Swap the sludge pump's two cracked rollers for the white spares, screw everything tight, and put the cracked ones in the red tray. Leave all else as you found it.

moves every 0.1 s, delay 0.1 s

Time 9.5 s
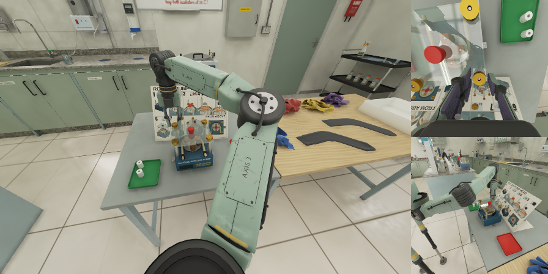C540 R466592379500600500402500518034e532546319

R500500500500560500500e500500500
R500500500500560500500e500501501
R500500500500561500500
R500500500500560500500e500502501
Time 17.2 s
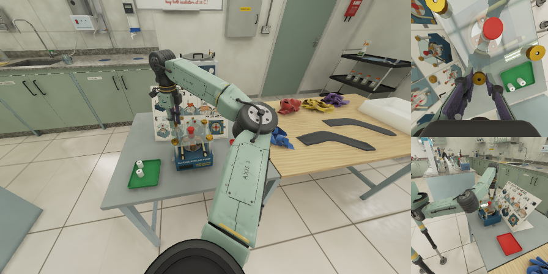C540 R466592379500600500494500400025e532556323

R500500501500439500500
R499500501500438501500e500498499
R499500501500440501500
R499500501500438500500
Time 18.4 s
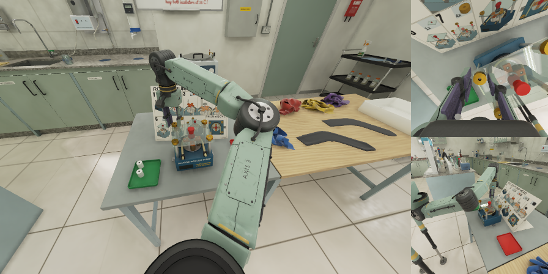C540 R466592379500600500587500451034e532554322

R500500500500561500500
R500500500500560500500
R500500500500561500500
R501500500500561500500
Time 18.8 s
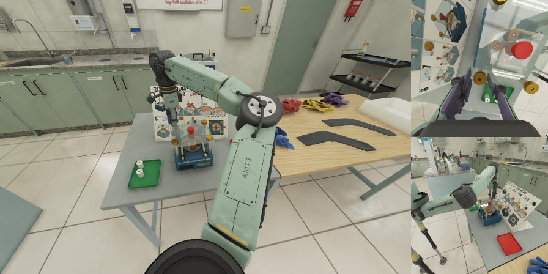C540 R466592379500600500516500401034e532548320

R501500500500561500500e500495497
R500500500500561500500
R499500500500561500500e500501500
R500499500500560500500e501501500
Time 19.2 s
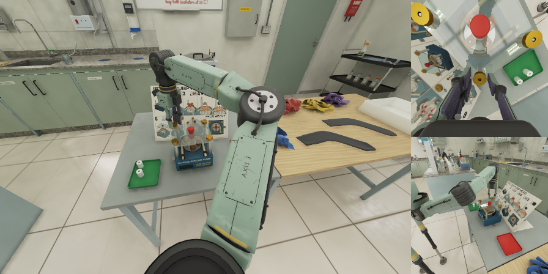C540 R466592379500600500432500426034e531546319

R500500500500560500500e501501500
R500500500500560500500e501501500
R500500500500560500500e500499499
R500500500500561500500e501502501
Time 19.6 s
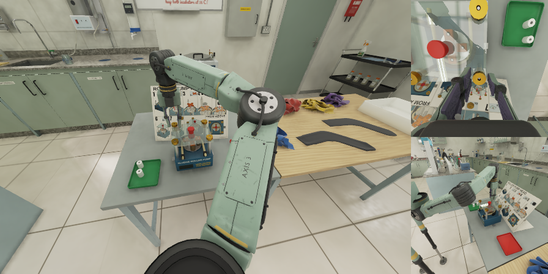C540 R466592379499600500400499507034e532546319

R500500500500561500500
R500501500500561500500e500502501
R500500500500561499500e499501500
R500500500500560500500e499499500
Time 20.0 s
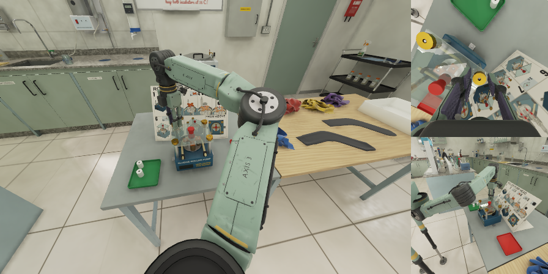C540 R466592379500600500442500582034e532547319

R500499500500562500500e500500500
R500500500500556500485
R500501501500538500500
R500500500500515500500
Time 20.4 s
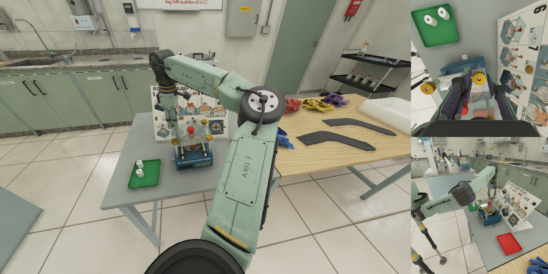C540 R466592379500600500516500599027e531545319

R500500500500504500500
hold
R500499500500500500492
hold
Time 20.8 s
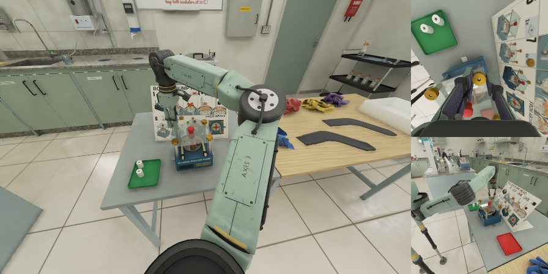C540 R466592379500600500519500598026e531545318

hold
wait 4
R501498499500475500500
R501498499500450500500
R501498499500440500500
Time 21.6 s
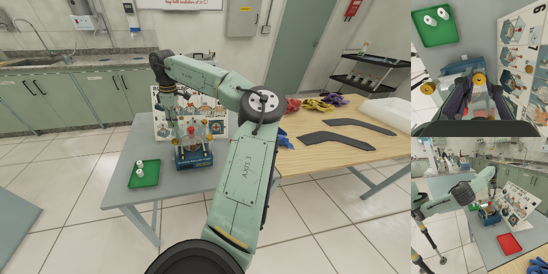C540 R466592379500600500483500599025e532547319

R500498500500440500500
R501498500500438500500
R501498500500440500500
R501498500500440500500
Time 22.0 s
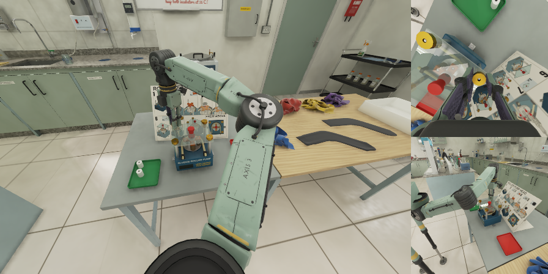C540 R466592379500600500413500549025e532552321

R501498500500439500500e499513506
R501498500501439500500
R501498500501439500500e500504502
R501498501500440500500e499496499
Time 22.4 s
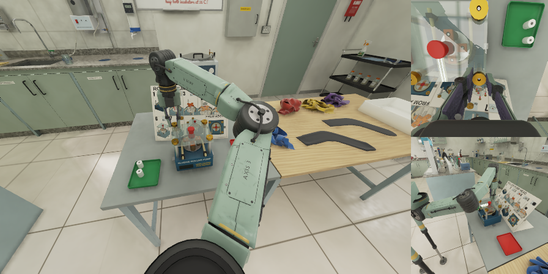C540 R466592379500600500407500462025e532557323

R501498501500440500500
R500498501500440500500e500499499
R500498501500439500500e500496498
R500498501500439501500
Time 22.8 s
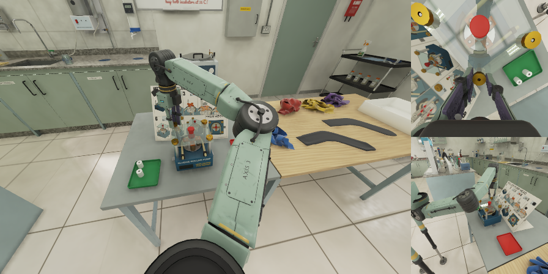C540 R466592379500600500471500404025e532556323

R500498501500439501500
R500498501500440501500e500497499
R500499501501440500500
R500499501501440500500
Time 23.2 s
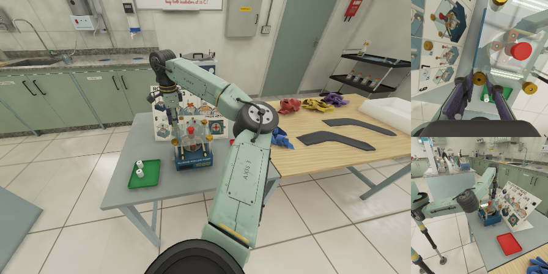C540 R466592379500600500557500418025e532556323

R499498501500439500500e499497499
R499498500500440500500e499493498
R500499500500444500500
R500498500500463501500
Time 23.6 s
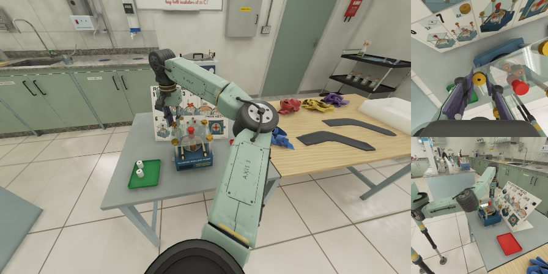C540 R466591379500600500600500492025e532556323

R500496500500484500500
R500497500500496500500
hold
R500500500
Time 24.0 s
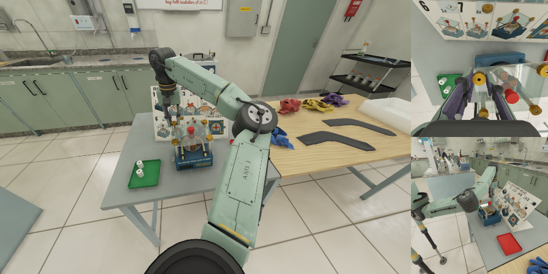C540 R466590379499600500600501507025e532557324

hold
R500498500
R500491500500502500500
R498485499500507500500
R491489498500525500500
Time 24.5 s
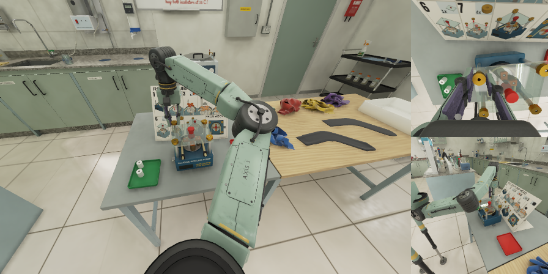C540 R466588379499600500600501504025e531555323

R483497497500544500500
R479506497500552499500
R478510497500555500500
R480514496500555501500
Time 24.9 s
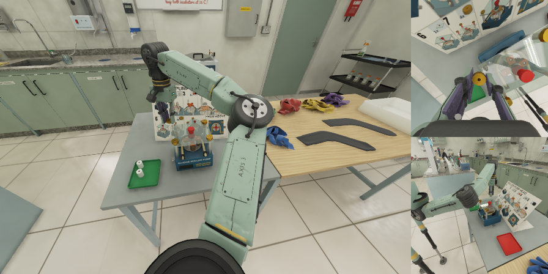C540 R459588378500600500583500444025e526551324

R482516496500555500500
R483518497500555500500
R484519498500554500500
R487521498500554501500
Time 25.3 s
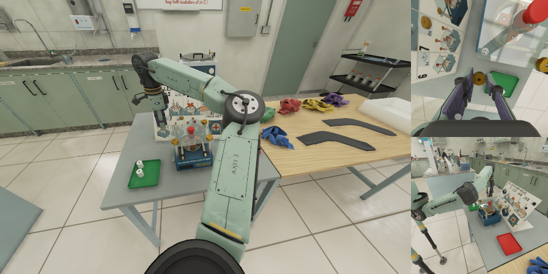C540 R451595377500600500517500401025e522550325

R489522498500556501500e497502502
R491523498500556500500e498508504
R493523499500554500500e498506503
R494524499500553500500e499505502
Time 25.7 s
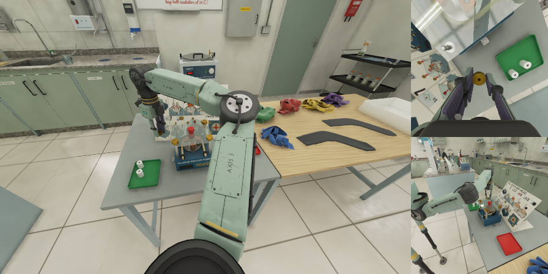C540 R446605376500600500440500420025e521552326

R495525499501552500500e500513505
R496530499500534500500e501519507
R496536499500514500500
R498537500500504500500
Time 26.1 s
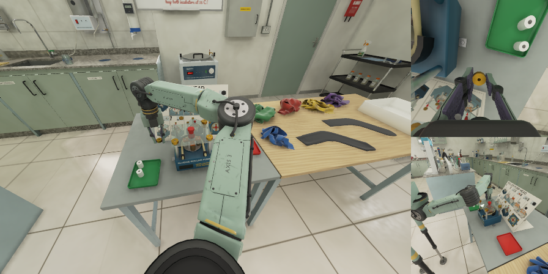C540 R444617376500600500405500469025e521558328

R499535500
R499525500
R500517500501500500515
R500508500
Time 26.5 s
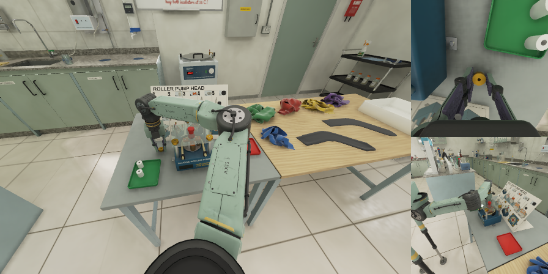C540 R443630376500600500404500471025e521564330

R500503500
R500501500
hold
hold
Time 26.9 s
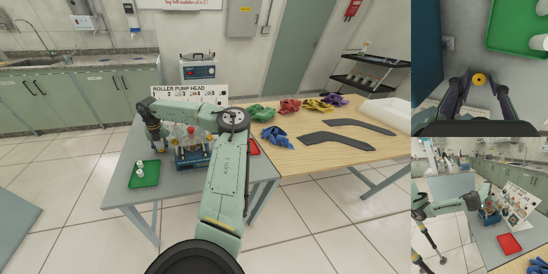C540 R443632376500600500404500471041e521564330

hold
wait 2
R500489500
R500477500500505500500
R501465499500524500500
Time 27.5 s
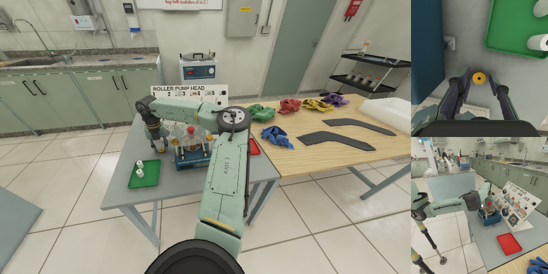C540 R443629376500600501404500471041e521563329

R503458498500543500500
R505455495499551500500e502481493
R508455493499553500500e506484492
R511457490500554500500e510488492
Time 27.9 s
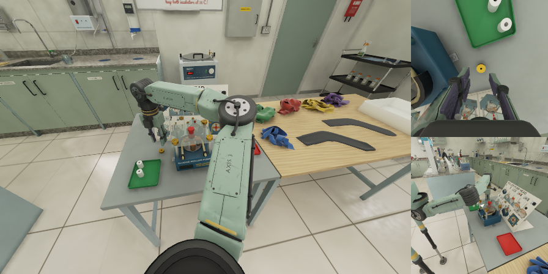C540 R445611374500600500405500532041e521554327

R515458487500554500500e513483488
R519462483499554500500e517487488
R523466479499552500500e522485484
R527473475499542500500e527482479
